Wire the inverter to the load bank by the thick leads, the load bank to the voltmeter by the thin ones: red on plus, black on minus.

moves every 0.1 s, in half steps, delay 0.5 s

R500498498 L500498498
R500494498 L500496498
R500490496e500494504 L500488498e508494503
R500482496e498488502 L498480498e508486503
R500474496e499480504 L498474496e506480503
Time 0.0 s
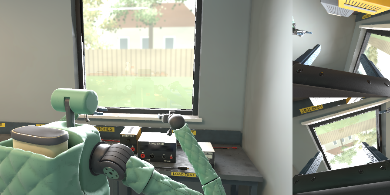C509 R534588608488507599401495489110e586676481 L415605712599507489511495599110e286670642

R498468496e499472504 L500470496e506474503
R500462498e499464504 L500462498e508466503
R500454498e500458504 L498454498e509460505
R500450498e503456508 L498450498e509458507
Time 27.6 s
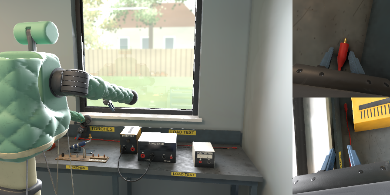C509 R425615768547587513499516401035e469564654 L334689782455589505512500599022e274587698

R502502498 L489486493
R501508496 L475482491
R500516496 L462478489
R500528496 L444476489
R502534498 L434478490
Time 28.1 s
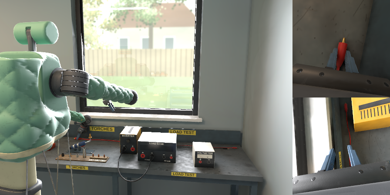C509 R425615769547587513499516401035e469564654 L334688782455589505512500599021e273586698

R502540498 L424480491
R502542498 L422482491
R501548496 L418484490
R501550496 L420486490
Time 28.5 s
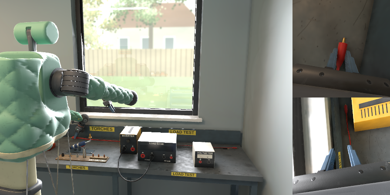C509 R425619768547587513499515401035e469566654 L325685780455589506512500599021e263584697

R501554496e464536504 L418486488
R502556498 L419486484
R501562496 L419486482
R502560498 L421486482
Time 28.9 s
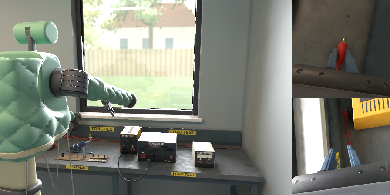C509 R425628769547587513499515401035e468569653 L310682779455589506512500599021e252581695

R504562498 L421486482
R501562496 L421488484
R501564496 L419488482
R501562496 L421486482
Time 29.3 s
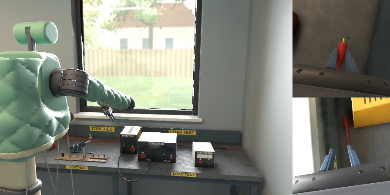C509 R425643769547587513499515401035e464577652 L290679776455589506512500599021e234576689

R502554498 L432486484
R502546498 L440488487
R501532496 L456490489
R501518496 L475492491
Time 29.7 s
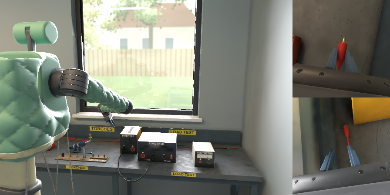C509 R425658769547587513499515401035e460583652 L271678773455589505512500599021e220572682

R502506498 L487494496
hold
R502496498
hold
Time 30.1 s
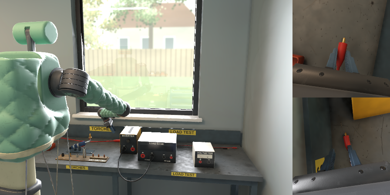C509 R425669768547587513499515401035e456587651 L258676770455589505512500599021e212569677

R501496496500502500500
hold
R500496498 L501494496
hold
hold
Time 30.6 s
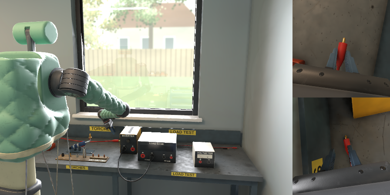C509 R425670769547587513499516401035e456587651 L257676770455589505512500599021e211569677

R501496496
hold
hold
R503506496498500500500e463514509
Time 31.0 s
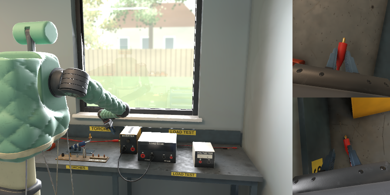C509 R425670769547587513498515401035e455587652 L257676770455589505512500599021e211568677

R505518493494500501500
R507536489488498501500
R511546489486498502500
R511552489486500502500
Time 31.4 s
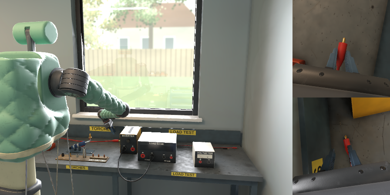C509 R425670769547587513498515401035e456587651 L257676770455589505512500599021e211568677

R511550489486500502500
R505540491
R503524494498500500500
R501514496498500502500
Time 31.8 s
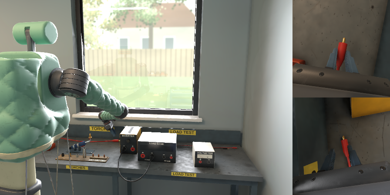C509 R427678767546588506499508400035e451590652 L257676770455589505512500599021e211569677

R501506496
R501502496
hold
hold
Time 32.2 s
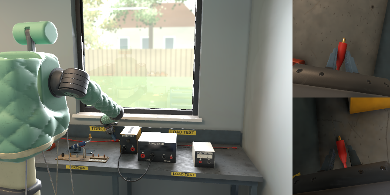C509 R428687766546589500498501400035e443593653 L257676770455589505512500599021e211569677

R501496496500500500465
hold
hold
hold
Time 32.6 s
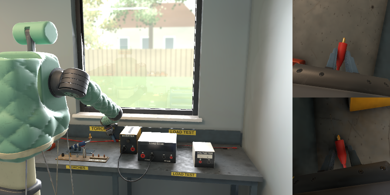C509 R428689766545589499498500400035e442593653 L257676770455589505512500599021e211569677

hold
hold
hold
hold
R501486494 L504486498
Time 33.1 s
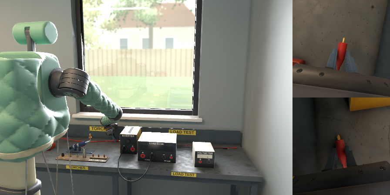C509 R428689766545589499498500400021e442593653 L257676770455589505512500599021e211569677

R501472492502500500500 L507474495
R501452490502498500500 L515454494502502500500
R502430486504496500500 L521438491504504500500
R508406483506496499500 L525422489506506501500
R511388478506496499500e554470493 L531408488508508501500
R513378476508494499500e555468491 L537402489508508499500
R515376478510492497500e555460491 L537404487510510499500
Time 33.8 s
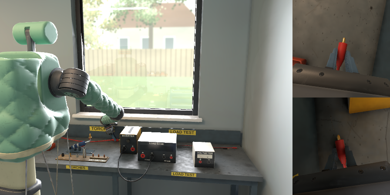C509 R428684765545589500499501400021e448592652 L258671770455589506513500599021e209567676

R515372478510492497500e553454491 L539402487510510499500
R515374476510492499500e549454492 L536404485510510501500
R519378472510490499500e551456488 L538406483510512501500
R524384463508490497500 L539408477510514501500
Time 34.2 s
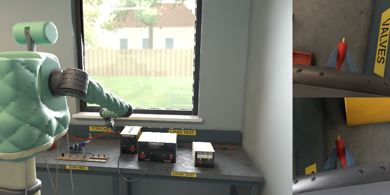C509 R430661761546588507503507400021e466585648 L265653768456589514518494598021e204560674

R530392450508488497500 L542406469510514501500
R535398439508488497500 L545408460510516501500
R542406430508486497500 L549414454510518503500
R545410422505484495500 L550414449511520505500
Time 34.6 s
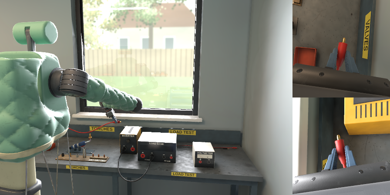C509 R434634756547586518511515402021e482574643 L273632765458587525527486595021e200553673

R548416415505484495500e569472437 L556418445509520505500
R552426415503484496500 L560426444508520503500
R558448412501482496500 L570444443507522505500
R563464408500482496500 L581462440505524507500
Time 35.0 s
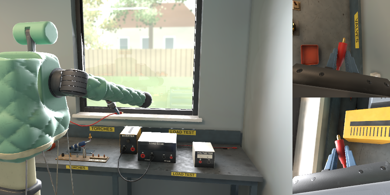C509 R441613744547584528521520404021e499564632 L283612757461584537539479589021e197547670

R571486405498482496500 L595480438505524507500e552506548
R575500402495480495500 L601494435505524507500
R576508400495478495500 L605500435503526508500
R576510398496478497500 L609504432503526508500
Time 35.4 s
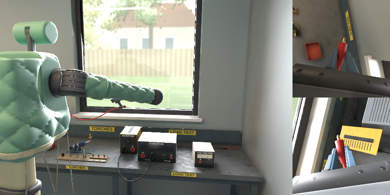C509 R452597725546581537534522409021e516557615 L296597745465580549554474580021e197544671

R573514402496480497500 L609508436501526506500
R565518409496480497500 L608514442499526504500
R559524420494478499500 L609526454496528499500
R552532429492478499500 L612536460493530495500
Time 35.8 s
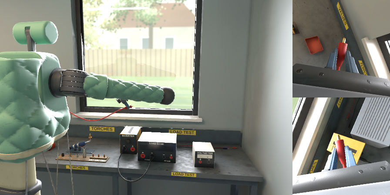C509 R467597704543580542549519415021e531552589 L317595731471576558570476567021e209546681

R543542436492478499500 L610544462491528495500e583530538
R537546441492476499500 L610546460489528493500e585528534
R535546441492476499500 L611546454487528494500
R531542442492478501500 L606542447489526495500
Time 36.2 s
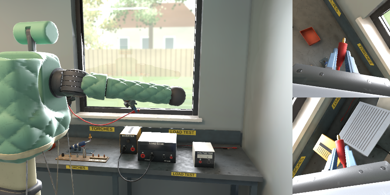C509 R482601684537581546562515423021e540548561 L342599719481576562583478552021e226552692

R527540438494478501500 L602540441491522495500
R525540439494478499500 L599540437492522497500
R521540439494480499500 L599542435492522499500
R519542439494480499500 L597544438494520499500
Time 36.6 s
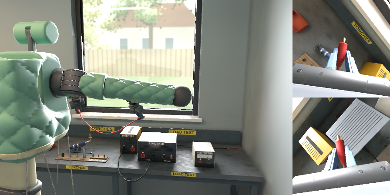C509 R491611672530583546574510433021e542546545 L364608711495580559590478537021e240557698

R517542441494480499500 L599546439496518499500
R513542444494480499500 L600548443496518499500
R511544446496480499500 L600554445496518500500
R508548451496480499500 L599556452496518500500
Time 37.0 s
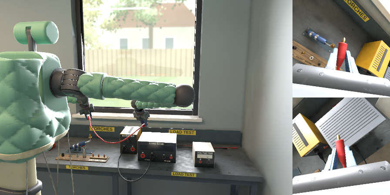C509 R498622658522586547585507448021e542541524 L391619696507585553596479520021e266567704

R505550461496482499500 L600556459498516498500
R504554469496482499500 L599560468498516498500e594540478
R505558477496482499500 L600564476498516500500e594540474
R504560485498484498500 L597564484498516500500
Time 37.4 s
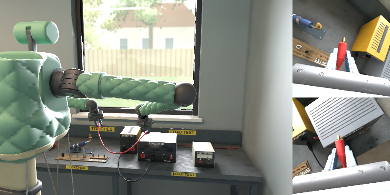C509 R502632645516587546592504461021e541538512 L413631683514586549598480508021e289575704

R501556496498486498500 L586558491498514498500
R500548500498488496500 L574548497500512498500
R498534502500490498500 L550534500500508498500
R496522502500494500500 L530520500500506498500
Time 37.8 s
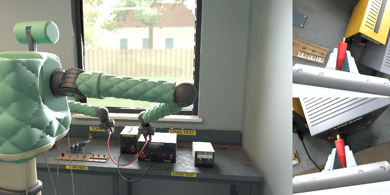C509 R504645638510589545597502475021e540538509 L437645676519587545598480496021e310583699

R498508500 L512506501
hold
R496496499500500498500
hold
